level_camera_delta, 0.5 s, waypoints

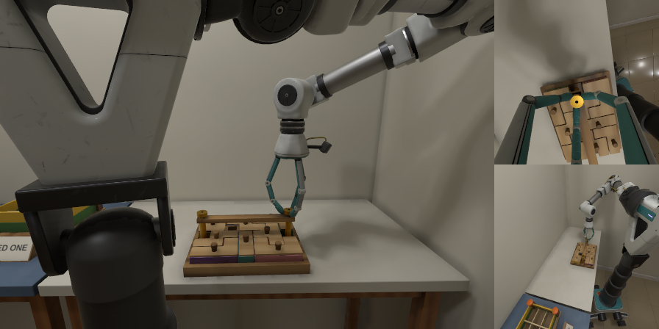R 108 269 593, 0 100 -1, -67 -1 -74, 21, tips 0 -16 199, 14 9 199, -16 9 200. Base. Camera 382, 0 24 97, 100 1 0

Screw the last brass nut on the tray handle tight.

R499499500500632499485t500510497i486495495m519491493 B500500500
